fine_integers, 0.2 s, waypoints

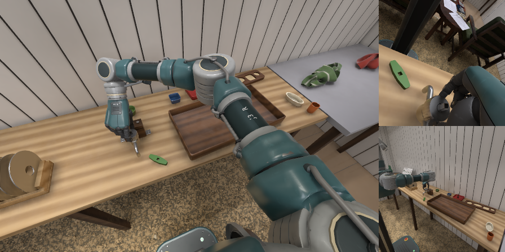R 511 55 108, 1 0 -100, -95 30 -1, 22, tips 14 21 124, 15 72 125, 6 44 70, -10 40 62, -21 40 56. Base. Head -21 52. Camera 124 -28 580, 57 -22 -79, -36 -93 0
51061,5454,10791,-18535,25303,-137,2159,1402,2124,12398,1540,7195,12533,648,4371,6987,-973,3994,6185,-2085,3964,5621,0,0,0,-3670,9092

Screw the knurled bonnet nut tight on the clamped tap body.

51092,5451,10847,-13836,28088,-45,734,1730,4316,11890,1806,4816,11831,648,4371,6687,-973,3994,5885,-2003,3918,5525,23,-20,-3,-3538,9068
